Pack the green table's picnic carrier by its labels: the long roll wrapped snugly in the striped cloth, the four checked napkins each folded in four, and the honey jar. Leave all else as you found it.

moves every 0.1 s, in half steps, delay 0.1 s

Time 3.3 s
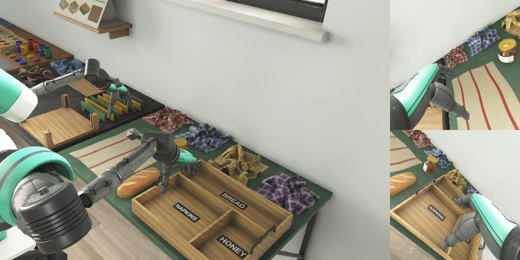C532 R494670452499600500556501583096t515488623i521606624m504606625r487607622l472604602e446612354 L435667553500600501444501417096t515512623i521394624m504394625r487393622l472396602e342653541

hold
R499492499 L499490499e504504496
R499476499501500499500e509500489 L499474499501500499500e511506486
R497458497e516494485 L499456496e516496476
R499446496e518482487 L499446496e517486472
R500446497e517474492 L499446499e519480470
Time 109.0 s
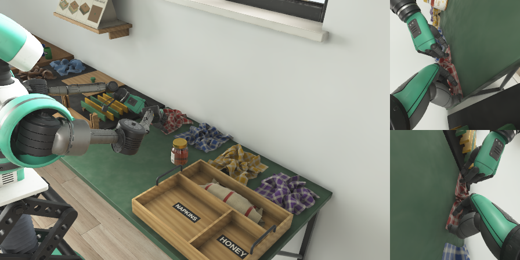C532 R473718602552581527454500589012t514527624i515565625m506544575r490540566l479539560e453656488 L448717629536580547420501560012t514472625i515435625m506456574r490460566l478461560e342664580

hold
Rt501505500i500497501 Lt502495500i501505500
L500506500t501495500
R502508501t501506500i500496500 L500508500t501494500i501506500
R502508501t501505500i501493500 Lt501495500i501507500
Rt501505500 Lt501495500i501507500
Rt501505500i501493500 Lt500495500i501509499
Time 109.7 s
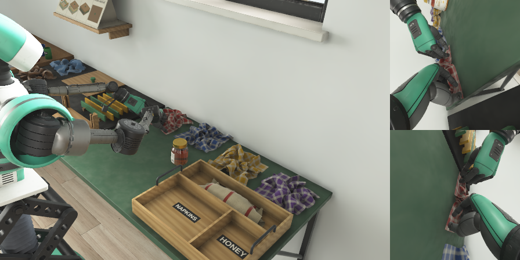C532 R473718602552581528454499589006t514532624i515563626m506544575r490540566l479539560e453656488 L448717628536580547420501560006t514468625i515437626m506456574r490460566l478461560e342664580

Rt500505500i501491499 Lt500495500i501510499
Rt500505500i502490499 Lt500495500i502511498
R504508498t500505500i502489498 L498508503t500495500i502511498
Rt500505500i502489497 Lt500494500i502510497
Rt500506500i501492498 Lt500494500
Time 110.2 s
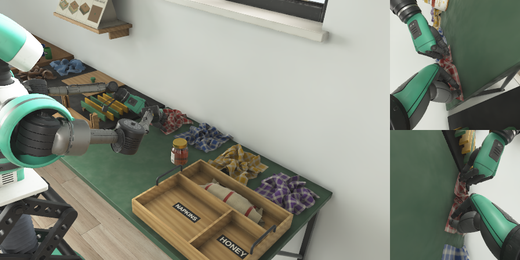C532 R472718602552581528454499589000t515540625i516555627m506544575r490540566l479539560e453656488 L449717628536580547420501560000t515460625i516445626m506456574r490460566l478461560e342664580

hold
Rt500506499 Lt502494498i501506498
Rt501508497i502491497m500500499r500500499l500500499 Lt502485495i502513495m500500498r500500498l501500498
Rt502515494i503483493m500500497r500500497l500500497 L499508502t503479493i503519492m500500497r500500497
Rt502521492i504478491l501500497 Lt504477492i504520491m500500497l501500497
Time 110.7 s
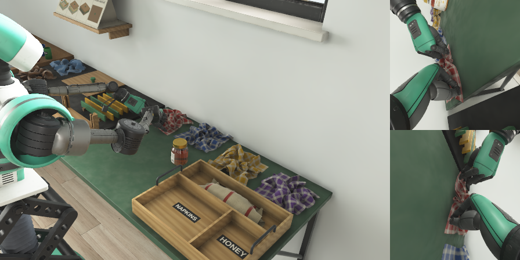C532 R472718602552581528454499589000t515543625i516553626m506544574r490540566l479539560e453656488 L448717628536580547420501560000t513459626i517450625m506456574r490460566l479461559e342664580

Rm500500497r500500497 Lt504477492m500500497r500500497
Rm500500497r500500497l501501497 L499508502m500500497r500500497l501500497
R501508498m500500497 L501508503m500500497r500500497
R500508500i504478491m500500497r500500497 Lm500500497r500500497l500500498
Rm500500497r500500497l500500498 L502508501m500500497r500500497l500500498
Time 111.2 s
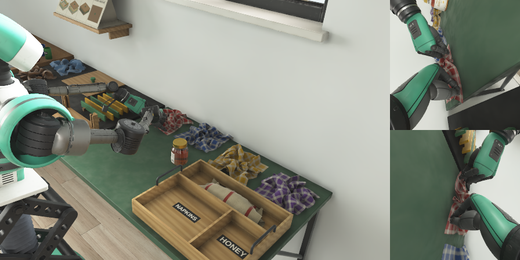C532 R473718602552581528454499589000t514544625i516553626m506544569r491540561l479540555e453656488 L449717628536580547420501560000t512459625i517451625m506456568r490460561l479461555e342664580

R499510502m500500497l500500498 Lm500500497l500500498
Rm500500497r499501497l500500498 L502508501m500500497r500499498l500499498
R500508500m500500497l500501498 Lm500500497
R500508500 L503508499m500499498r499499499l500499499
Rm500501498r500501499 Lr499499499l500499499
Rr500501499l500501499 Lm500499499
Lr500499499l500499499
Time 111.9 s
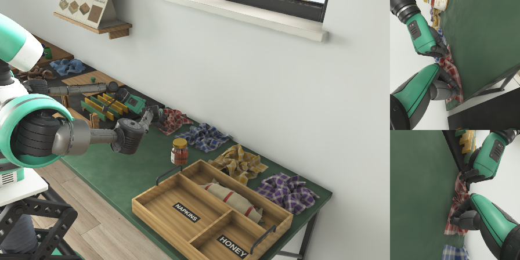C532 R472718603552581528454499589000t514543625i517551626m506544564r490541557l479541552e452656488 L449717628536580547420501560000t511459626i517452625m506456563r490459557l479460552e342664580

Rr500501499 Lr500499499
Rr500501499
Lr500498499
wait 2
R499500497 L500500500499500502500
R499492494496500502500 L500492500498498503500
R500478490 L497480498497494505500
R501464484498500503500t503518494i503482493 L495468494497492505500t505483494i503514494
R500462478497500505500t503520493i503481492 L491462489495492504500t504485495i502512495
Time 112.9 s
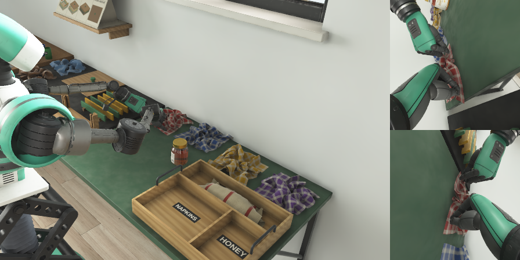C532 R472716602552582526454501589000t514543625i517551626m506545563r490543556l478542551e454655487 L449715628533582547419500558000t511459625i517451625m506455563r490457556l478458551e342663581

R501464477495500507500t503521492i503479491 L490462486496494502500t505483494i503514494
R504468476497500505500t501501499i499500500m500500501r500500501l500499501 L487468487496494502500t504481494i503517493
R504470476499500504500i499500500m500499505r500499505l501498504 L489470485496494502500t504494498i501503499m500500501r500501501l500500501
R502476479499500504500m500499507r500498507l501498506 L490474486496496502500t503496498i500502499m500501504r500502504l501501503
R501482484t502509497i501491497m500499504r500499504l501499503 L492482490t503498499i499499500m500501507r500502506l501502505
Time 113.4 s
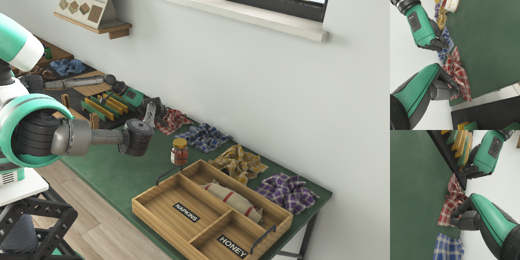C532 R473708596548584524454501589000t514541625i517552626m506545564r490543556l478542551e461652480 L446707625528584546415500553000t511458625i517450625m506455563r490457556l478458551e336661584

R500490493t502506498i501494498m500500501r499500500 L496490495497498501500m500501508r500502507l501502506
Ri501495498m500501500r499500500 Lm500501506r500501505l500501505
Rm500500501r500500501l500500501 L500500500t502497499m500500504r500501504
R500500500t501506498i501495498 Lm500500503l500500502
Rr501500500l501500500 Li500498501
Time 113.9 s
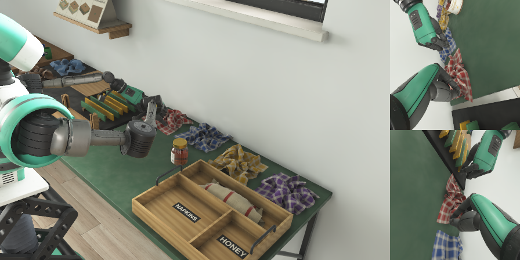C532 R473705594547585524454500589000t514542625i517552626m506544569r490541561l479540555e463652478 L444704623527585545414500551000t513461625i517450625m506457572r490460564l479461558e335660584

Rt501505498m500500499r500500499 Lr500500501
Rl500500499
Rl500500499 Lt502494498i500503499
Lt502493498m500500498r500499498l500500499
Li501503499m500500497l500500498
Rt501504498i501495499 Lt502495498i501502499
Lt502496499i501500500m500500499
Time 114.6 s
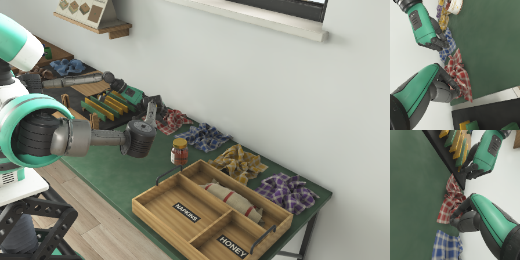C532 R473705594547585524454500589000t514542624i517552626m506544569r490541561l479540555e463652478 L444704623527585545414500551000t513460625i517450625m506456572r490459564l478461558e335660584

Lt502498499i500498500m500500501r500500501l501500501
Ri501496498 Lm500500502
hold
Ri500497499 Lt501496499r500501501l500500501
Rt501503499i500501500m500500501l500500501 Li500499500
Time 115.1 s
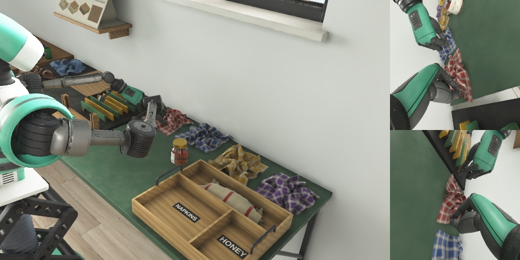C532 R473705594547585524454500589000t514540624i518550625m506544569r490541561l479540555e463652478 L444704623527585545414500551000t513461625i518450625m506456573r490459565l479461558e335660584

Rm500500502r500500502l500500502
hold
Rm500500502 Li500498500
Rr500500501
Rm500500501l501500501
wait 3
Lt501496499
Rr500499501
hold
Ri500502500 Lt501497499i499497500
Rt500503498
Li500497501
Ri500501500 Lt501496499i500498500
Rt501505498i500500499m500500499r500501499l500500499
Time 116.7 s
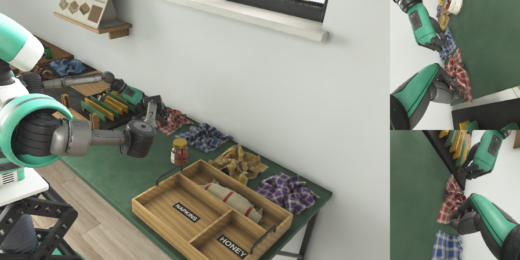C532 R473705594547585524454500589000t514539624i518550625m506544571r490540564l479540558e463652478 L444704623527585545414500551000t513461625i518450625m506456573r490460566l479461559e335660584

Rt501505499r500500498 Lt502494498i501502499r500500499l500500499
R501500503t500498500i499507501r500500499 L502500501503502499500t502501499i500494501
R500502507t500485501i498521503m500500502r500500501l500499501 L505502503503504499500t501514500i498480502m500500501r500499500l500500501
R500506510500498500500t500476500i498530501m500500504r500500502l500500502 L507506505501506498500t501523500i498472501r500500501
R501508513500496500500i498526501r500500502 L508508506502508497500i498476500
R501508513t501488499i499518498r500500502l500500502 L509510504504510498500i499487499
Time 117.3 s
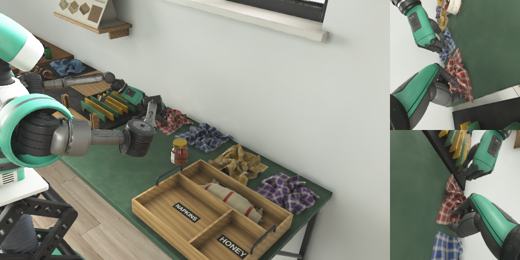C532 R473705595547585524453500589012t514527624i517564628m506544573r490540564l479539558e462652480 L445704624528585545416500554011t514472624i517436627m506456574r490460565l479461559e336660584

R500508514501496498500t501497500i499505498 L508510506504510498500i499496499
R501508513 L508510506505510496500t500501500
R500510514501496498500i499497499 L508510506505510496500
R501510513t500501500i500498500 L507512505505512496500t501499500
R501512513501496498500 L507512505505512496500
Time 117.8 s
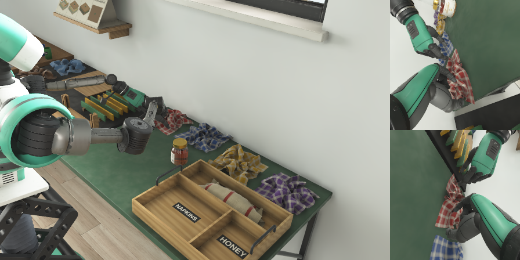C532 R473708599547584526451500587031t515516624i515578626m506544575r490540566l478539560e458652484 L448707625535582545421500561029t514484624i515423626m506456574r490460566l479461560e339662583

R500512510500496500500t500501500 L506514502504512498500t501499500i500501500
R500514507500496500500 L503512502502510497500
R500514507501494498500t500501500i500499499 L503512502502506497500t500499500
R503514507501494498500 L502514501501504498500
R501514506500496500500 L502514501503504499500
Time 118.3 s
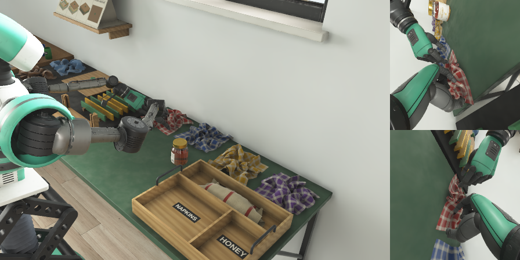C532 R474712602546584528447500585029t515517624i515577626m506544575r490540566l478539560e455654487 L450711626542579544427500568028t515483624i515424626m506456574r490460566l479461560e342663581

R501516506500496500500 L502516501502504501500
R499516504500494500500 L503514499500504500500
R501516503 L502514501501504498500
R502514501500496500500 L500512500
R499510502 L498508499
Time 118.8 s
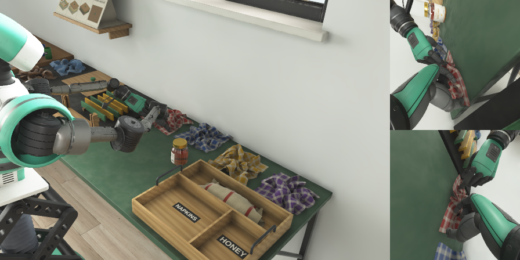C532 R474716603545584530444500583028t515517624i515576625m506544575r490540566l478539560e451655490 L450715627544579543430500571028t515483624i515424626m506456574r490460566l479461560e345664580

L498504499
hold
hold
R501498498
hold
hold
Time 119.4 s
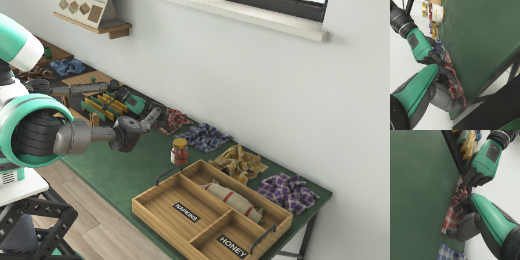C532 R474717603545584531443500582028t515517624i515576625m506544575r490540566l478539560e450656491 L450716627544579544430500571028t515483624i515424626m506456574r490460566l479461560e345664579

R500502500 L500502500
R500506500 L500504500
R500508500 L500506500
R500506500 L500506500
R498508499t500503500i500498500m500500499 L500508500
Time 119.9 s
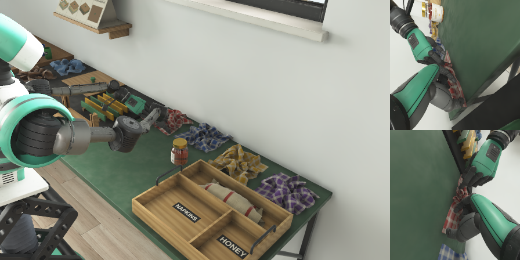C532 R474718603545584531443500582028t515517624i515576625m506544575r490540566l478539560e450656491 L450717627544578544430500571028t515483624i515424626m506456574r490460566l479461560e345665579

R500510500t501507500i501494500m500500497r500500498l501500498 L500508500
Rt501510499i501491499r500500497
Rt502508499i501493499m500500497l501500497
Ri501495500m500500497r500500497l501500497
Rt501498501i500501501m500500497r500500497
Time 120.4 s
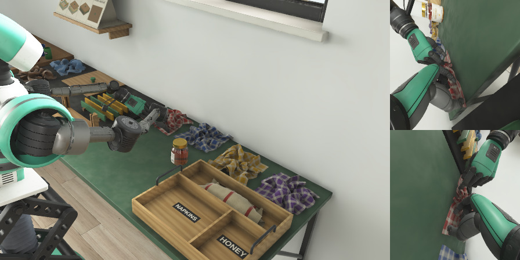C532 R474718604545584532443500582018t514524623i515571624m506544571r490540563l479539557e449656491 L450717626544578544430500571028t514483624i515424625m506456574r490460566l479461560e345665579

Rt501498501i500500501r500501498l500501499 Lt501497500i500503500
Rt501504500i501494500m499500500r499501500 L500508500t501495500i500505500
Rt502511498i502488498m500500499r499501499l500501499
Rt502516496i502483496m500500497r500501498l500500498 Lt501495500i501506500
Rt502514497i503484496l500500498 L501508503t501495500i501506500
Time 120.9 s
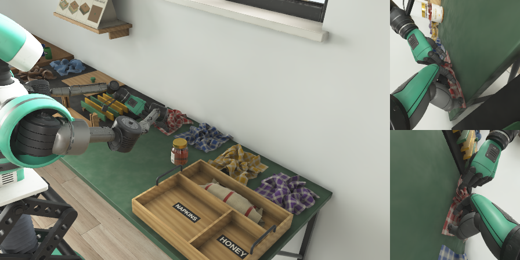C532 R474718604545584532442500582010t515530623i515566625m506544568r490541561l479540555e449656491 L450717626544578544430500571024t513480624i514426626m506457574r490460566l479461560e345665579

R501510498t501510498i502488497m500500497r500501497l500500498 Li501507500
Ri501493498m500501498l500501498 Lt502495500i501507500
R501510498t500504499i500494499m500501498r500501497l500501498 Lt501495500i501508500
Rt500505499i500494499m500501498r500501498l500501498 Li501509499
Ri501494499 Lt501495500i501510499
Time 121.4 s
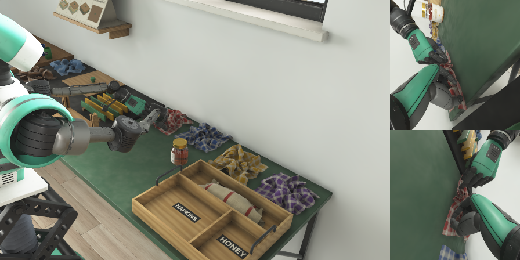C532 R474718604545584532443500582000t516542621i517554622m506544564r490542557l478541552e449656491 L451717626545578543430500571017t514475624i514429626m506457574r490460566l479461560e346665579

R502512497t501506498i501493498 Lt501495500i501510499
Rt501507498i501492498 Lt501495500
R502502501500500500500 L502502501500500500500t501495500i501509499
Rt501507498 Lt500495500i501509499
Rt501509497i502491496 Lt500495500i501508500
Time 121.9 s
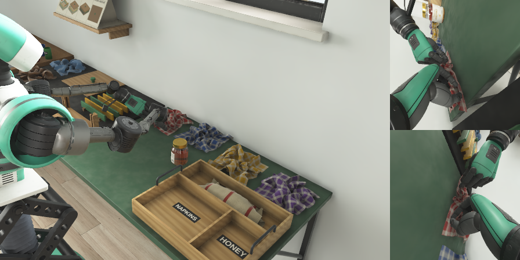C532 R474718604545584532442499582000t516542622i517552623m506545563r490543556l478542551e449656491 L451717626545578543430501572006t514469625i515439626m506457574r490460566l479461560e346665579

Lt501495500i501506500
Lt500495500i501507500
Rt500504499i500496499m500501498r499501498l500501499 Lt500495500i501509499
Rt499493503i498508503m500500501r499500500l500500501 L498504503t500495500i501509498
Rt499497502i499504503m500499512r500497510l501497509 Lt500495500i501508498
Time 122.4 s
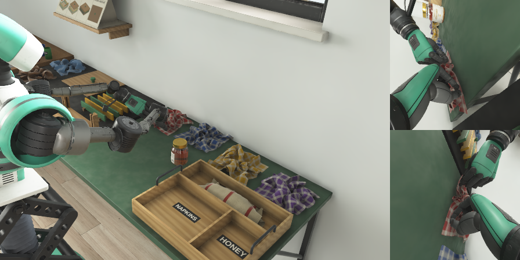C532 R474718604545583532443499582000t516542622i517552623m506545562r490543556l478542551e449656491 L451717626545578543430501572000t515462625i516444627m506456574r490460566l479461560e346665579

Rt499499502i499503503 Lt500494500
Rt500503500i500500501 Lt501493499
Rt500504500i500498500 Lt501493499
R500504500t500505500i500496500 L499502502t501492497i501508498l500500499
R498500499 L497498501499496502500t502486494i503514494m500500497r500500497l500500497
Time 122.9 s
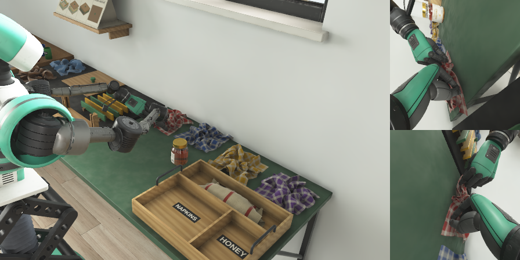C532 R474718604545583532442499582000t515540624i516553625m506544574r490540566l479539560e450656491 L451717626545578543430501571000t514459626i516448626m506456574r490460566l479461560e345665579

R498496496497500501500t500504499i500498499 L496494499498494503500t503481492i504520492l501500497
R496488492t502511496i502490496m500500498r500501498l500501498 L492488497497494505500t502481492m500500497r500500497
R495482489t502515495i503487495m500500497r500500497l501500497 L490484493498492503500m500500497r500500497l501499497
R495482487499502502500t501506498i501495499m500500497r500500497l501500497 L490484493498490503500m500500497
R496486485t500504498i500496499m500500497r500500497l501500497 L491488489498490503500m500500497r500500497
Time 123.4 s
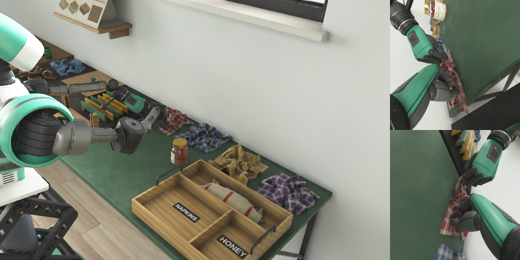C532 R473715602544584531443500582000t515542624i518552626m506544572r490540564l479539558e452656489 L449714625540580544426500567000t513458625i517450625m506456570r491460562l479460556e342664580

R497488483499502502500m500500497r500500497 L492488490498490503500t502498500i500501500m500500497r499499498l500500498
R498490482m500500497r500501498l500501498 L492490490499492502500t502498499i501500500m500500501r499499500l500500501
R498488482499502502500 L492488490497494501500i501501500m500500503r500499503l500501502
R498490482i501497499 L492490490497494501500t501496498m500500504r500500504l500501503
R499492484500502500500 L493492493t501495498i500502499m500500503
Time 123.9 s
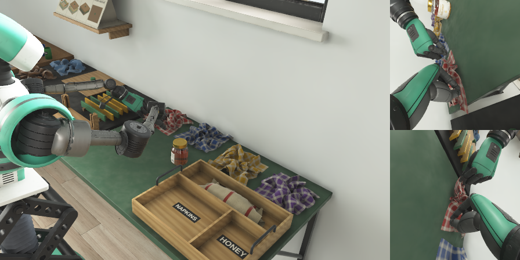C532 R472712598544585529444500583000t514541624i517552626m506544568r490541561l479540555e457655483 L447712623535582546421500561000t514460625i517449626m506456570r490459562l479460556e337664582

R498496492500502500500t501504499 L496496495500498500500t501494498i500504498m500500501r500500501
R499498497 Lt501494498m500500499r500499499l500499499
L498500499m500500498r500499498
Lm500500498l500499498
Lm500500498r500500498
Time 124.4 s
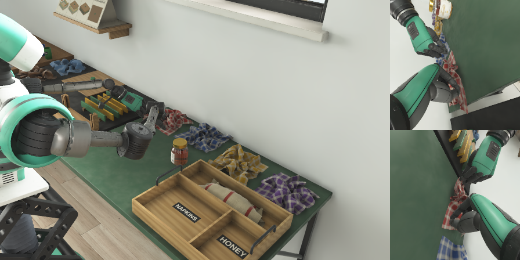C532 R472712596544585529445500584000t515541624i517552626m506544568r490541560l479540555e459655481 L446711622534582546420500560000t514459624i517448625m506456570r490459562l478460556e335664582

R498498499 L500498500
R498496499 Li501504499
Re510502500 L500496500t501496498e497504508
Re514510497 Le495512511
Re517518497 Le494520513
R502494501e519520496 L503494499e494522515
